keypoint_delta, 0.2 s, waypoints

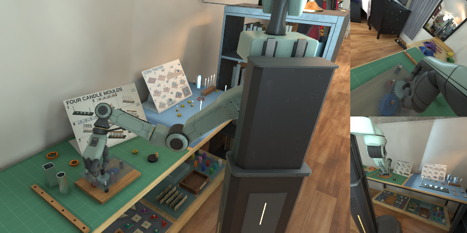R -299 751 871, 5 100 -1, -30 1 -95, 13, tips 23 33 128, 23 79 130, 8 53 88, -13 49 78. Base. Camera 821, 1 47 88, 100 -3 0

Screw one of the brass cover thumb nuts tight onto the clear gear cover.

R501472500498500496501500505t500501500i500501500m500500501r500499501 B500500500
